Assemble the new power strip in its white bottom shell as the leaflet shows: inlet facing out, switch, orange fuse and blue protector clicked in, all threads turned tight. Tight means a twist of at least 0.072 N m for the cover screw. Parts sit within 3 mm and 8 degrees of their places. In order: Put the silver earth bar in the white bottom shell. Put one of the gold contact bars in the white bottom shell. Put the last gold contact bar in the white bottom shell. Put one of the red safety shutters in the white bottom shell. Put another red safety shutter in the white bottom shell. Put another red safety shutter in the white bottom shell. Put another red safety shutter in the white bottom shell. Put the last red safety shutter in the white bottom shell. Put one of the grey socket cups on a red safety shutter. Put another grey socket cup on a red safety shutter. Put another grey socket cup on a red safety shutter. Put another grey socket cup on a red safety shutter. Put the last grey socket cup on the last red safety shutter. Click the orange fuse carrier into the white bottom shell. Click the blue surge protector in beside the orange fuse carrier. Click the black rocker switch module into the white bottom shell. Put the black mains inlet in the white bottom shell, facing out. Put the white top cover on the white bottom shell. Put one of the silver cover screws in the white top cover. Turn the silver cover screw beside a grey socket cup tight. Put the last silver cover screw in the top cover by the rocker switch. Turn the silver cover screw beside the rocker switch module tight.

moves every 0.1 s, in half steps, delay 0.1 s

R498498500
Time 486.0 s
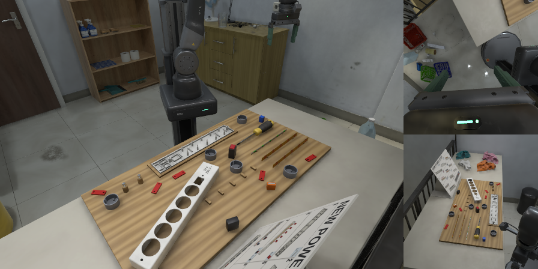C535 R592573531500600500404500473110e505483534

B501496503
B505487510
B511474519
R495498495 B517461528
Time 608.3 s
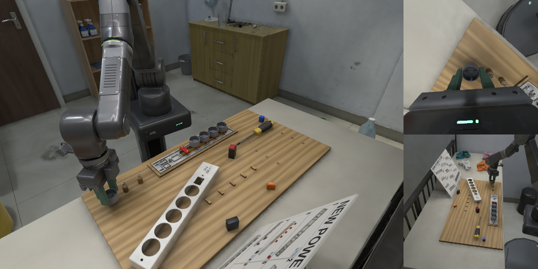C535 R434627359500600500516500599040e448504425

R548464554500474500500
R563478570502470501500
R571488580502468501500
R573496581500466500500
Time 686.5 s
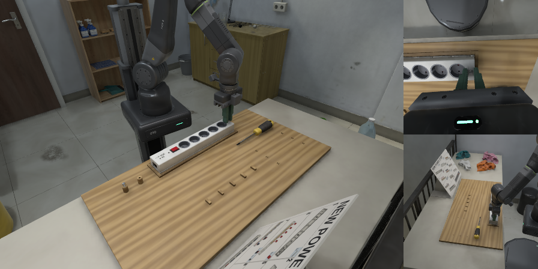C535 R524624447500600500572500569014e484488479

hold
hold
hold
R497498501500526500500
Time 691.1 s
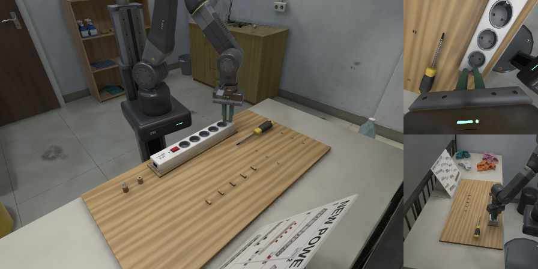C535 R524624447500600500402500522014e484488479

R500500500500380500500
R500500500500380500500
R498498499500378500500
R498498499500378500500
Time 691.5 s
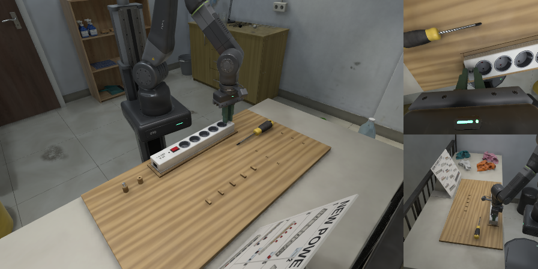C535 R524624447500600500422500438014e484488479

R497498501500380500500
R497500501500380500500
R497500501500380500500
R500498500500380500500
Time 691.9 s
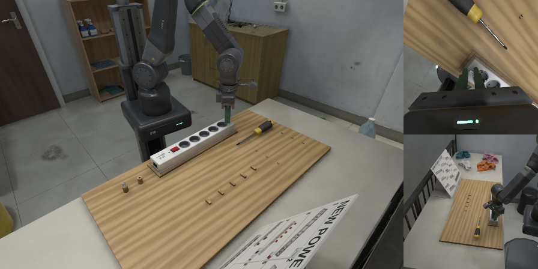C535 R524624447500600500511500401014e484488479

R500498500500378500500
R498498499500378500500
R498500499500380500500
R498500499500380500500
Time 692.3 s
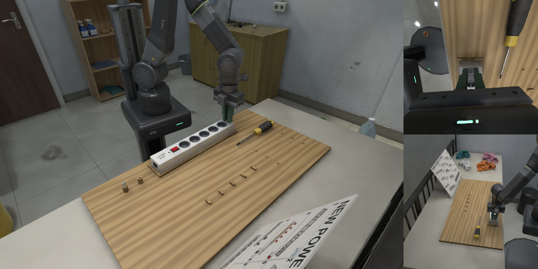C535 R524624447500600500584500446014e484488479

R499498502500380500500
R499498502500380500500
R497498501500378500500
R498500499500386500500
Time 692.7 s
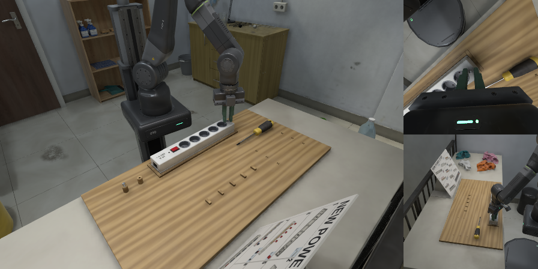C535 R524623447500600500598500521014e484488479

R498500499501428498500
hold
hold
hold
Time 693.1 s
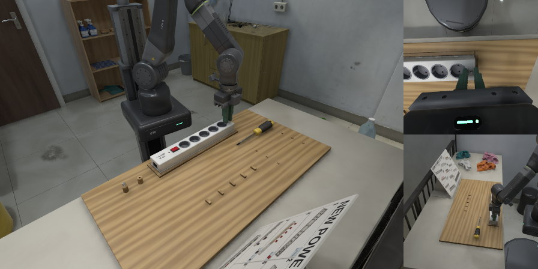C535 R524624447500600500573500569014e484488479

R500498500500500500486
hold
hold
R497500501
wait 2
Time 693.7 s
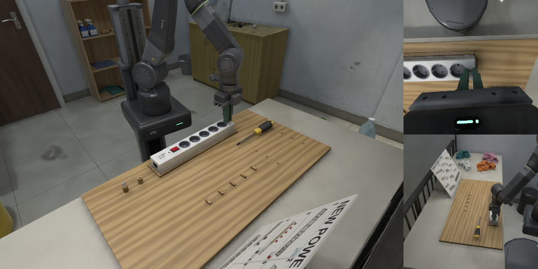C535 R524623447500600500572500569008e484488479

R497500501500526500500
R497500501500574500500
R498500499500608500500
R498500499500620500500
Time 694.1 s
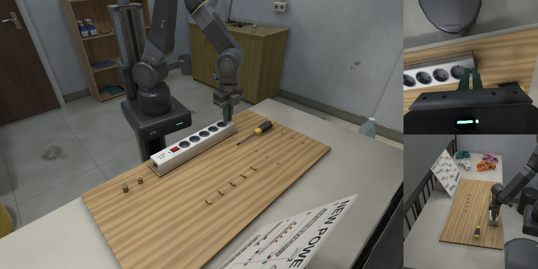C535 R524623447500600500587500549007e484488479

R498500499500622500500
R498500499500620500500
R500500500500620500500
R500500500500620500500
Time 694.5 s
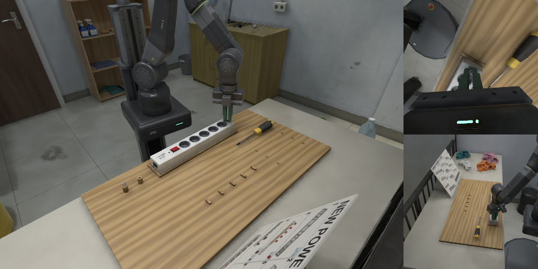C535 R524623447500600500588500453007e484488479

R500500500500622500500
R498500499500622500500
R498500499500620500500
R500500500500620500500
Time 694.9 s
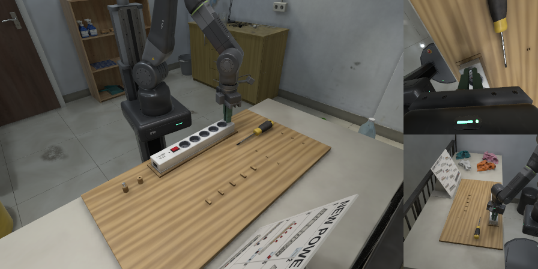C535 R524624447500600500529500404007e484488479

R500500500500620500500
R498500499500622500500
R498500499500622500500
R498500499500620500500
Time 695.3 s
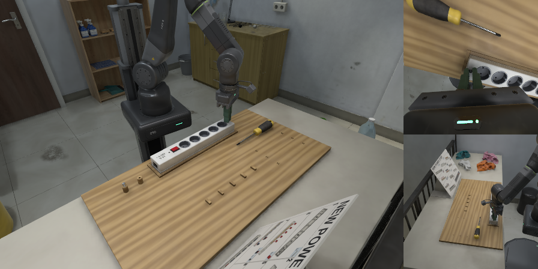C535 R524624447500600500443500418007e484488479

R498500499500620500500
R499500497500620500500
R499500497500622500500
R498500499498622499500
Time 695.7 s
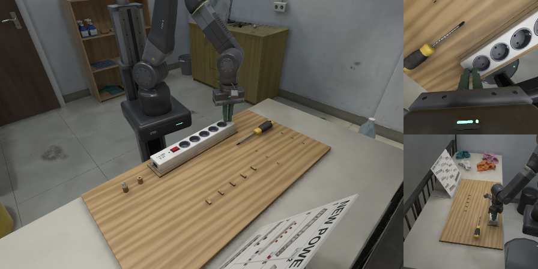C535 R524624447500600501400500492007e484488479

R498500499498620499500
R498500499500620500500
R498500499500620500500
R498500499500622500500
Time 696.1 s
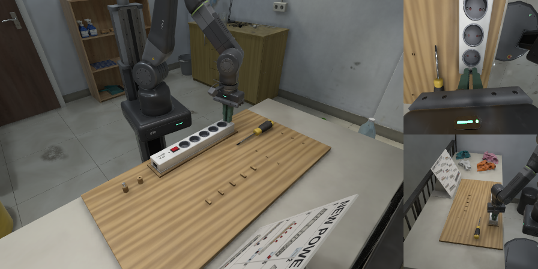C535 R524624447500600500440500580007e484488479

R498500499500594500500
R498500499500546500500
hold
hold
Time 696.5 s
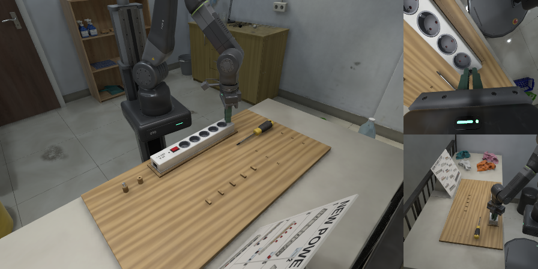C535 R524624447500600500490500600007e484488479

R498500499500500500510
R498500499500500500507
hold
hold
hold
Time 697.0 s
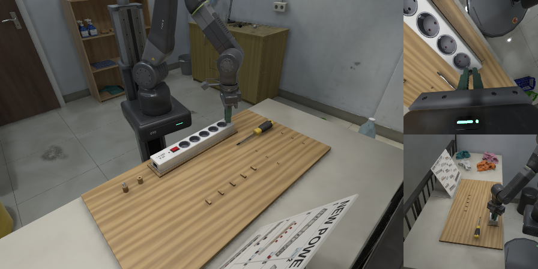C535 R524624447500600500490500600017e484488479

R497500501
R497500501500492500500
R497498501500454500500
R500498500500414500500
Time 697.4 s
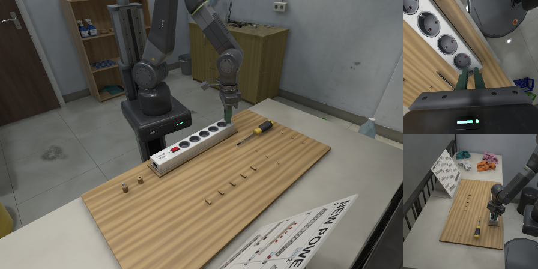C535 R524624447500600500477500597014e484488479

R500500500500394500500
R498500499500390500500
R497500501500388500500
R497498501500388500500
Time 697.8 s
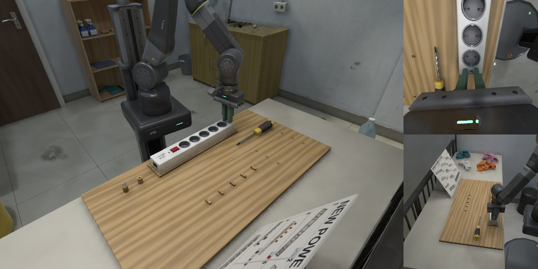C535 R524624447500600500414500551014e484488479

R500498500500390500500
R500498500500390500500
R498500499500388500500
R497500501500388500500
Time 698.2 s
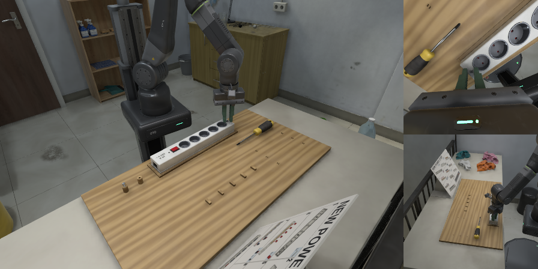C535 R524624447500600500402500481014e484488479

R497500501500390500500
R498498499500390500500
R498498499500388500500
R500500500500388500500
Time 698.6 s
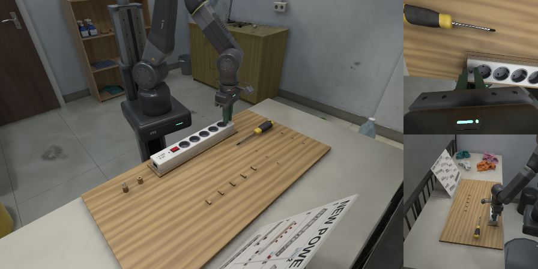C535 R524624447500600500456500410014e484488479

R499500502500390500500
R497500501500390500500
R498498499500388500500
R498498499500388500500
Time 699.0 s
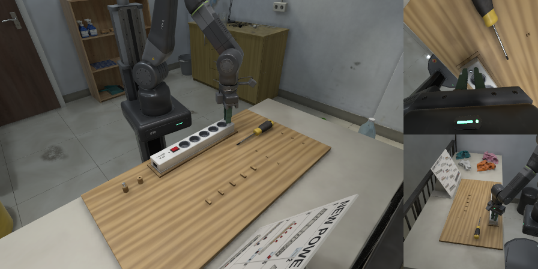C535 R524624447500600500527500404014e484488479

R498500499500390500500
R497500501500390500500
R500498500500390500500
R500498500500388500500
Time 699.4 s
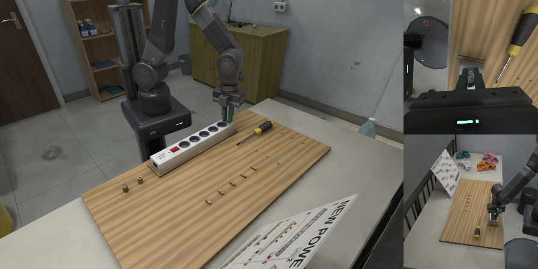C535 R524624447500600500593500463014e484488479

R498500499500388500500
R497500501500396500500
R497500501500436500500
R500498500500476500500
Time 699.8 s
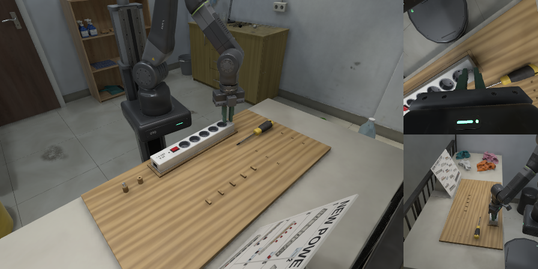C535 R524624447500600500595500531014e484488479

hold
hold
R497500501498502499486
hold
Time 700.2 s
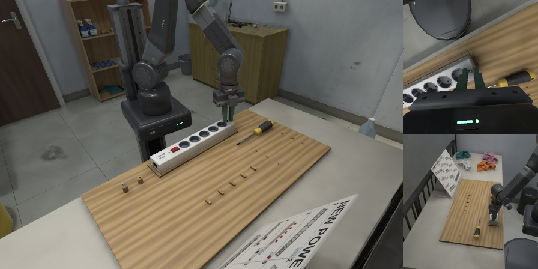C535 R524624447500600500595500532014e484488479

R497500501501500498500
hold
hold
hold
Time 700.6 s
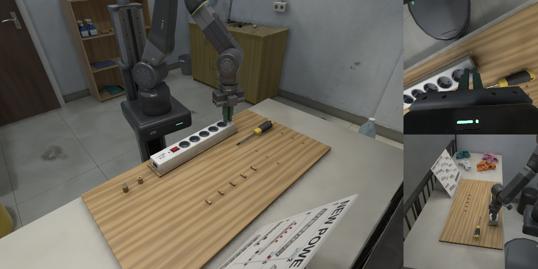C535 R524624447500600500595500532008e484488479

R498498499500508500500
R498500499500546500500
R498500499500586500500
R498500499500606500500
R498500499500610500500
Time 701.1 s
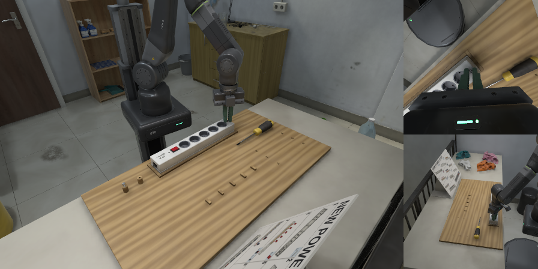C535 R524624447500600500600500490008e484488479

R498500499500612500500
R498500499500612500500
R498500499500610500500
R498500499500610500500
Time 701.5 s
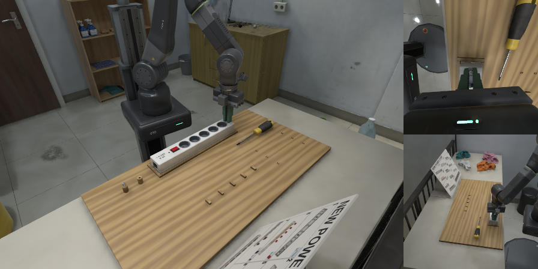C535 R524624447500600500560500420008e484488479

R498498499500612500500
R498498499500612500500
R498498499500610500500
R498498499500610500500
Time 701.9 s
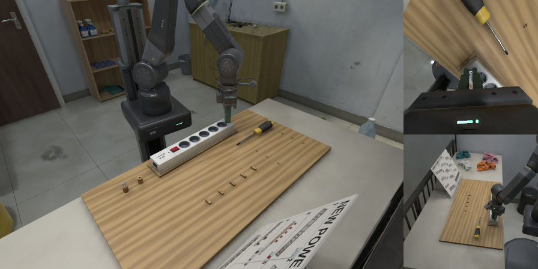C535 R524624447500600500482500402008e484488479

R497498501500612500500
R499498502500612500500
R500498500500610500500
R500498500500610500500
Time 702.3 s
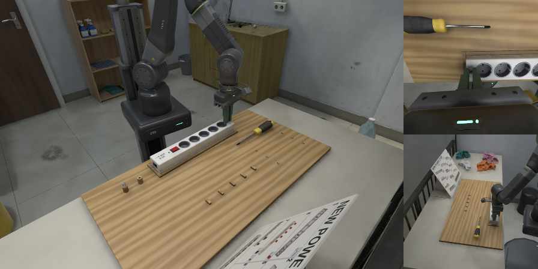C535 R524624447500600500416500446008e484488479

R498498499500612500500
R498498499500612500500
R498498499500610500500
R497500501498610499500
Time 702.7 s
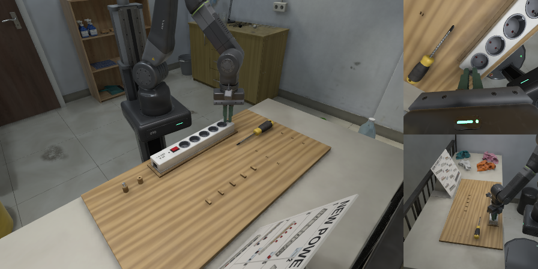C535 R524624447499600500401499515008e484488479

R497500501498612499500
R498500499500612500500
R498500499500612500500
R498500499500606500500
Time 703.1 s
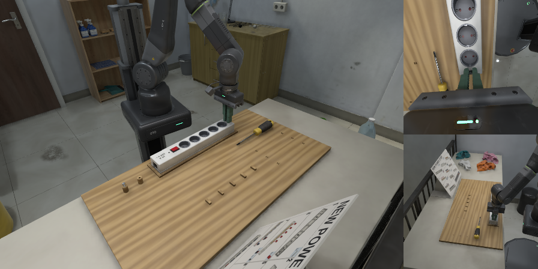C535 R524624447500600500452500588008e484488479

R500500500500566500500
R500500500500524500500
hold
hold
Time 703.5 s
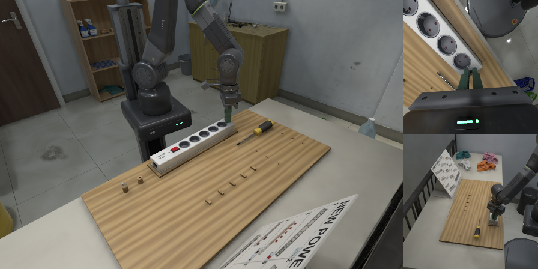C535 R524624447500600500490500600007e484488479

R500500500500500500510
R500500500500500500509
hold
hold
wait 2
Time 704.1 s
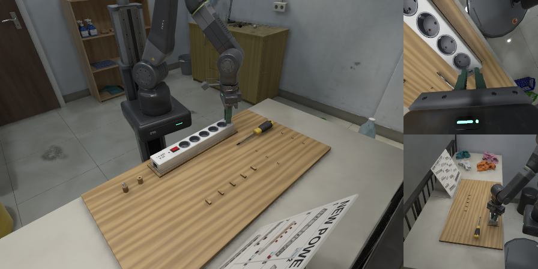C535 R524624447500600500490500600017e484488479

R497498501
hold
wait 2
R496484498
R489470491
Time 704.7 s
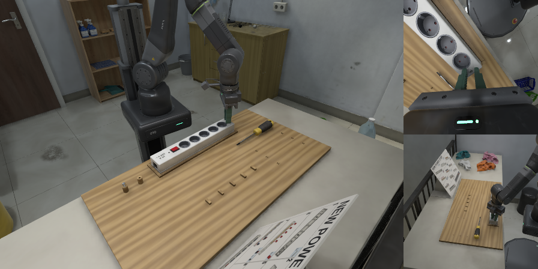C535 R524624447499600500490500600016e484488479

R464468468
R440478447
R425488433500498500500
R420496429
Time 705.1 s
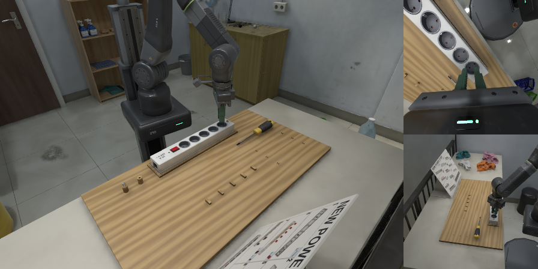C535 R515618439500600501490499600016e477485478

R418498428498498499500
R418500428
R418500428499498502500
R419500426499496502500
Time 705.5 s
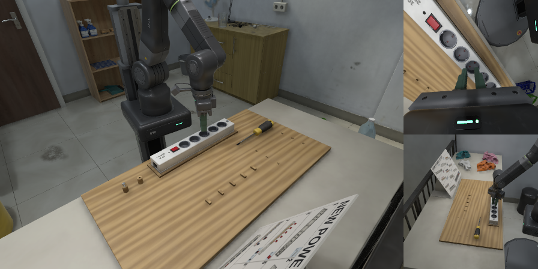C535 R496618422500600501488500599016e469485470

R419500426
R419500426
R418500428499498502500
R418500428499496502500
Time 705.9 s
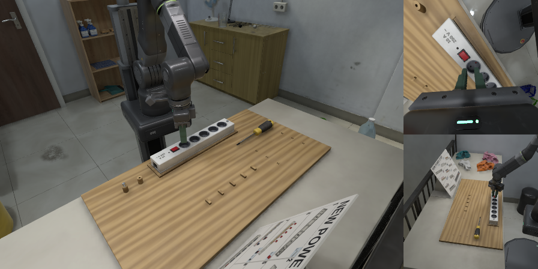C535 R478618406500600501487500599016e464486461

R419500426
R419500426
R419500426499498502500
R419500426499496502500
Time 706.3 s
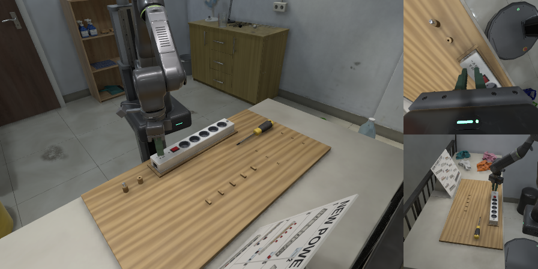C535 R463618393500600501485500599016e460488454

R418500428
R420502429
R426512434500498500500
R436522443
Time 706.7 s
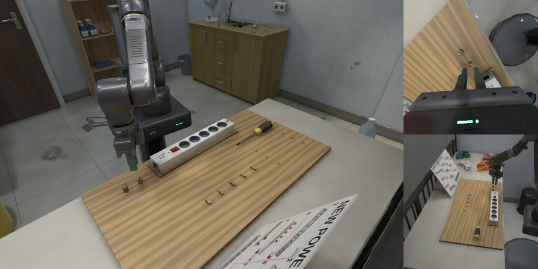C535 R446618377500600501484499599016e454493442

R459528464
R482528486
R498516499
R501504503
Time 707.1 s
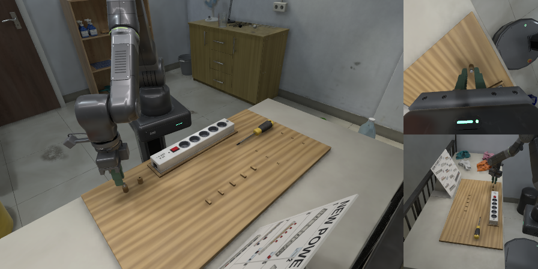C535 R438625370500600501483499599016e450499432

R501498503
hold
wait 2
R502498505
hold
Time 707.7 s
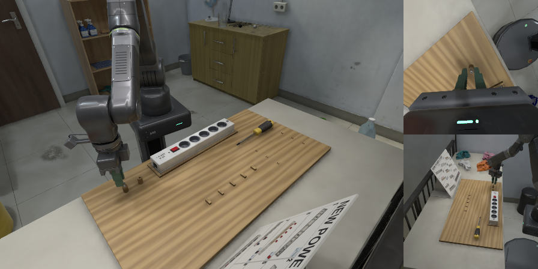C535 R439624370500600501483499599016e450499433

hold
R501498503
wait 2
R501506503
R498514504
R498514504
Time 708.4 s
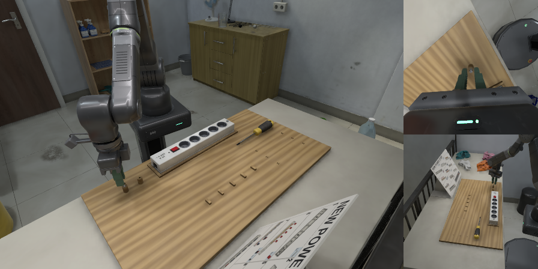C535 R439625370500600501483499599016e450499432

R499510502
R501506503
hold
hold
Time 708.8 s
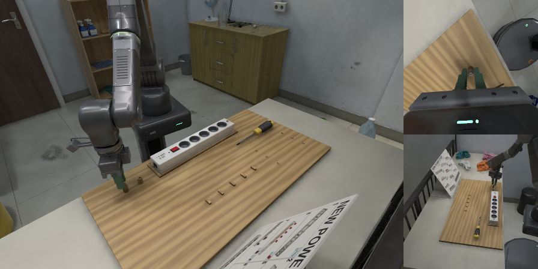C535 R439628370500600501483499599016e450500431

R499498502498498499484
hold
R501498503
hold
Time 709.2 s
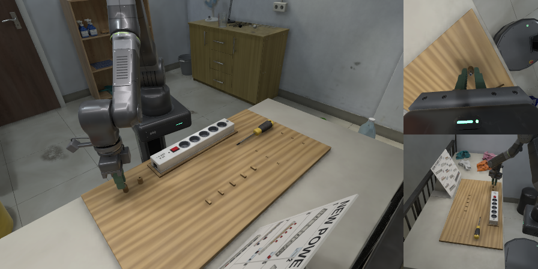C535 R438628370500600500482500598008e450500431

hold
hold
R499486502
R499474502
R501468503
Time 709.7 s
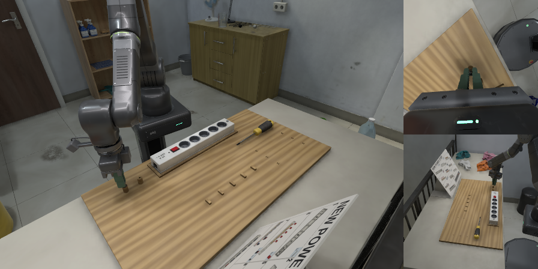C535 R439626370500600500482500598008e450499432

R501464503500498500500
R506454507500486500500
R513448515500470500500
R535450535499448502500
